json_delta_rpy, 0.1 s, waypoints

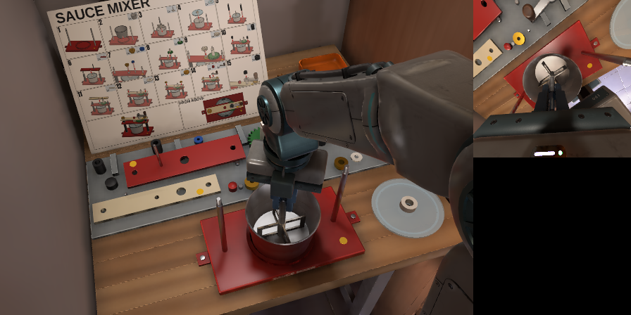R 394 -20 1003, 0 0 -100, -63 -78 0, 11. Camera 60 196 1599, 59 -24 -77, -42 -91 -4

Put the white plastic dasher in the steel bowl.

{"arm": {"rotation": {"roll": 0.3, "pitch": 0.6, "yaw": 0.3}, "grip": 0.26}}
